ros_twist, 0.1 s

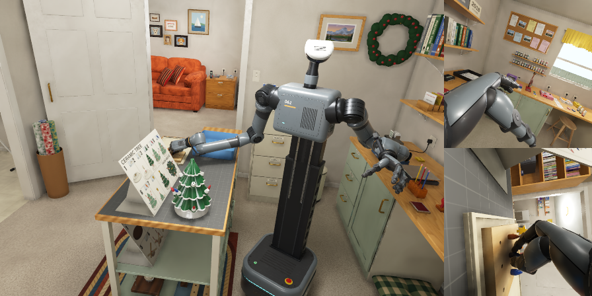R 267 -739 44, -21 -69 -69, 86 -47 20, 1, tips 16 33 123, 24 55 125, 6 44 70, -13 40 62. L 369 420 338, 83 -33 -46, -47 -86 -22, 96, tips 17 13 122, 29 -106 123, 6 -107 125, -18 -107 121. Base. Camera 1453 450 836, -75 -51 -41, -58 81 5

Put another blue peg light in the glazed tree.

right_twist: {linear: {x: 0.002, y: 0.000, z: 0.015}, angular: {x: 0.00, y: 0.00, z: 0.00}}
right_gripper: {position: 0.000}
right_thumb: {thumb_x: 0.000, thumb_y: 0.000, thumb_z: 0.000}
right_index: {index_x: 0.000, index_y: 0.000, index_z: 0.000}
right_middle: {middle_x: 0.000, middle_y: 0.000, middle_z: -0.013}
right_ring: {ring_x: 0.000, ring_y: 0.000, ring_z: -0.012}
left_twist: {linear: {x: 0.000, y: 0.000, z: 0.000}, angular: {x: 0.00, y: 0.00, z: 0.00}}
left_gripper: {position: 0.096}
left_thumb: {thumb_x: 0.000, thumb_y: 0.000, thumb_z: 0.000}
left_index: {index_x: 0.000, index_y: 0.000, index_z: 0.000}
left_middle: {middle_x: 0.000, middle_y: 0.000, middle_z: 0.000}
left_ring: {ring_x: 0.000, ring_y: 0.000, ring_z: 0.000}
cmd_vel: {linear: {x: 0.000, y: 0.000}, angular: {z: 0.00}}
